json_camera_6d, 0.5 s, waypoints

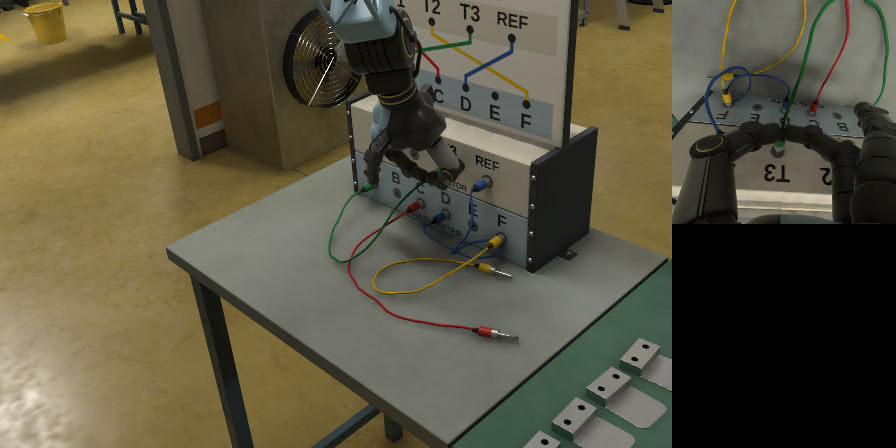R 152 -72 1241, 33 66 68, -72 -30 63, 0, tips 0 -14 158, 30 99 174, 0 9 159, -30 97 175. Camera 735, -10 -85 -52
{"arm": {"position": [0.152, -0.072, 1.241], "rotation": [-0.618, 0.693, -0.372, -0.716, -0.299, 0.631], "gripper": 0.000, "thumb": [0.000, -0.014, 0.158], "index": [0.030, 0.099, 0.174], "middle": [0.000, 0.009, 0.159], "ring": [-0.030, 0.097, 0.175]}}

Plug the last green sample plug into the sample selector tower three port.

{"arm": {"position": [0.166, -0.081, 1.252], "rotation": [-0.613, 0.698, -0.371, -0.721, -0.302, 0.623], "gripper": 0.000, "thumb": [0.000, -0.007, 0.154], "index": [0.030, 0.096, 0.176], "middle": [0.000, -0.002, 0.153], "ring": [-0.030, 0.096, 0.175]}}
